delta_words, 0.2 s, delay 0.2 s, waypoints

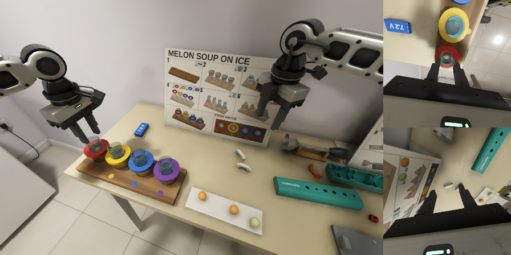R 222 279 348, 1 100 0, 35 0 -94, 54. L -301 319 321, 1 100 0, -33 0 -94, 32. Base. Head 10 42. Camera 443, 0 67 74, 100 0 0

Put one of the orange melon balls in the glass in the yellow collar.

R right 0 tipaway 0 L right 75 up 8 near 31 tipaway 0 B500500500
